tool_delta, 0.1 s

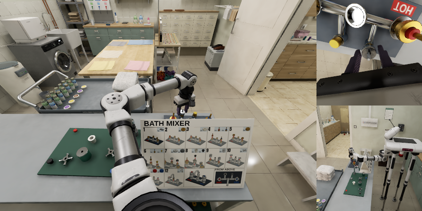R 145 520 531, 0 100 0, -90 0 -44, 42. Base. Camera 1461, 0 66 75, 100 0 0

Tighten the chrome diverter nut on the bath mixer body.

R500500500500500438500 B500500500
